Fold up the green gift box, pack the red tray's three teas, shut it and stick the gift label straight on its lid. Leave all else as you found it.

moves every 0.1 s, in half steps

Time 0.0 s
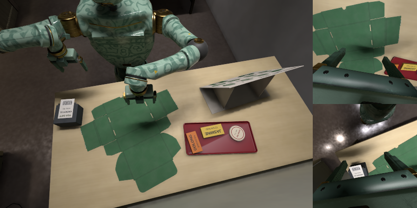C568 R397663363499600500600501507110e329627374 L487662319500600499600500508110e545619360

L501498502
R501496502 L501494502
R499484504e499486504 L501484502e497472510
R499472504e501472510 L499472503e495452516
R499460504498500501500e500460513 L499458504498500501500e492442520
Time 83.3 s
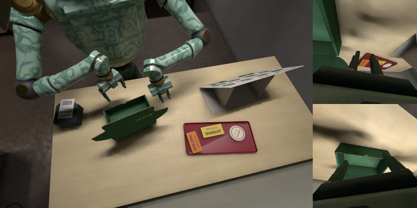C568 R451679339518597481566503575101e375631320 L519681331536589470589478541030e556631391

R498454501e501424491 L500454500e487476517
R500464500e501434496 L501464502e487480517
R500478500e501452496 L501480502e486494515
Re501476496 Le491508510
hold
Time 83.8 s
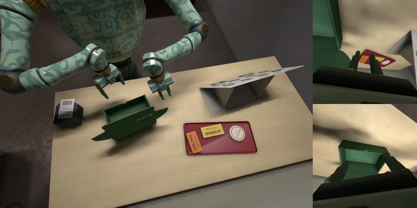C568 R451671339518597481565503576101e376616318 L519674332536589470589478541030e553627395

hold
hold
hold
B501504503
B504515512
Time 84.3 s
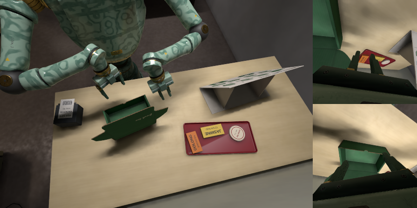C568 R451671339518597481565502576101e377616318 L519674332536588470588478541030e554628395

B507530525
L509502501 B510543536
B512551543
B513554544
B512550541
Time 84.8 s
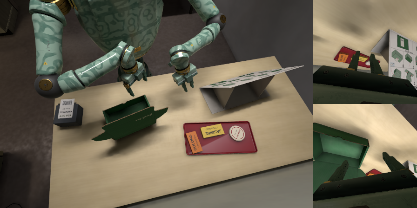C568 R486671345520597484555503584101e414616314 L554674346539589475582478552030e579628414

B509540533
B506526523
B503512511
B504510509
B510519517
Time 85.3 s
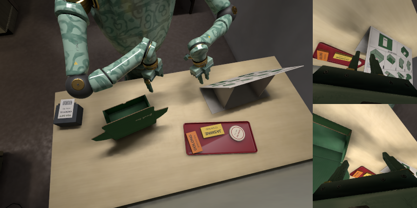C568 R504671350521597486548503588101e436616314 L572673357541588478578478559030e593628427

B516533529
B521544538
B523549543
B522549543
B519543538
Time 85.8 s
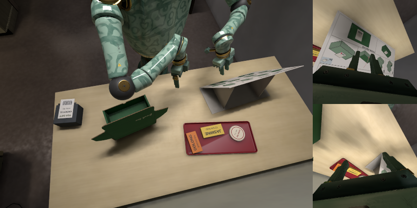C568 R540671359523597489535503593101e476616314 L606674375544589484569478569030e616628447

B516533530
B510520518
B504508507
B505506506
B510512513
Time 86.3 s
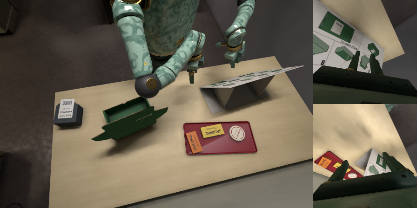C568 R555671365524597490529503596101e495616315 L620673385545588487564478573030e626628458

B516520521
B520527527
B524531531
B525533534
B525533534
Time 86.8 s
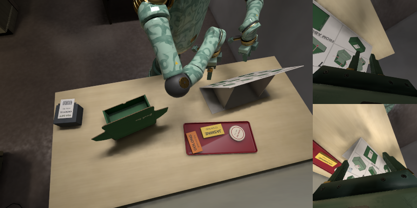C568 R580671372525597493519503598101e525616317 L643674399546588492556478580030e641628472

B524531532
B521527528
B517521522
B511514514
B505507507
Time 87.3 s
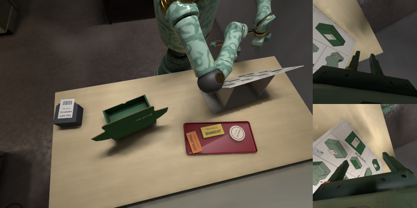C568 R602671381525597495510503599101e553616321 L662674414546589496549478584030e654628486

hold
hold
hold
hold
hold
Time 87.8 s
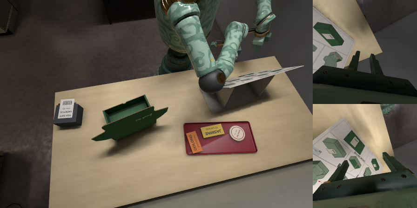C568 R603671381525597495509503600101e554616321 L663674415546588496549478585030e654628487

hold
hold
R503460484
R508420468
R512402443
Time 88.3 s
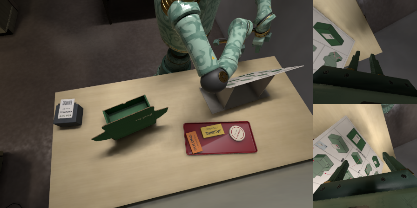C568 R604663378525597495510503600101e554610318 L663674415546588496549478585030e654628486

R516402423502500499500
R518408409
R520416402
R524428397500500500500
R525442388502500499500
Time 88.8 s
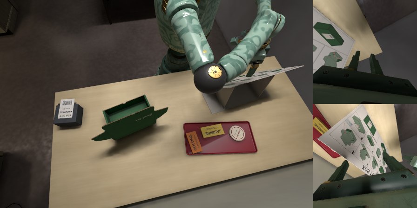C568 R610640353526597496509502600101e541593309 L663674415546588496549478585030e654628487

R525468382
R526498377
R524532384
R521560394499500498500
R518584405
